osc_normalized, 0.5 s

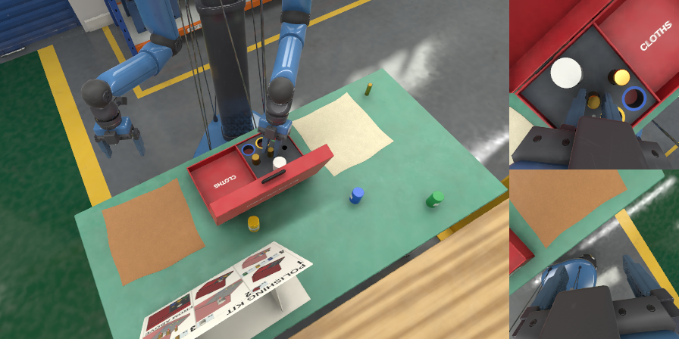R 354 -390 942, 19 -3 -98, -15 -99 0, 94. L 409 63 874, 28 -20 -94, -57 -82 0, 29. Base. Camera 998 -77 1843, -48 7 -88, 20 98 -4

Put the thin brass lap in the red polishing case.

[0.000, 0.000, 0.000, 0.000, 0.000, 0.000, -1.00, 0.002, 0.002, 0.107, 0.000, 0.000, 0.000, 0.38, 0.000, 0.000, 0.000]
